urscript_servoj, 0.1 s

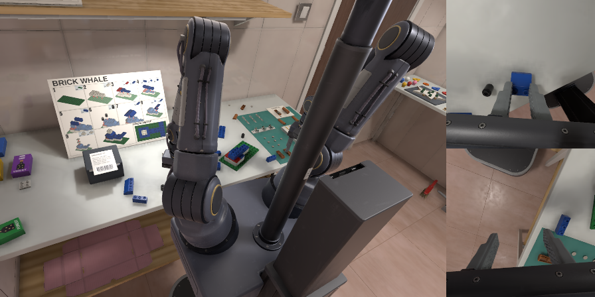R joints -11 -1 -42 141 -33 33 61, 230 -330 922, 0 0 -100, 90 43 0, 66. L joints -46 47 -38 130 27 17 134, 326 128 845, 1 -1 -100, -57 -82 0, 24. Torso joints 537. Base. Camera -280 375 1551, 64 -44 -63, -47 -87 13
servoj([-0.1976, -0.0100, -0.7310, 2.4590, -0.5790, 0.5840, 1.0598]) # right
rq_move(103) # right
servoj([-0.7986, 0.8153, -0.6644, 2.2768, 0.4778, 0.2952, 2.3462]) # left
rq_move(199) # left
set_torso([0.537])
set_base([0.000, 0.000, 0.0000])

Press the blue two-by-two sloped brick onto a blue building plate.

servoj([-0.9547, 0.7898, -0.7512, 2.2363, 0.4493, 0.4276, 2.4131]) # left
rq_move(228) # left
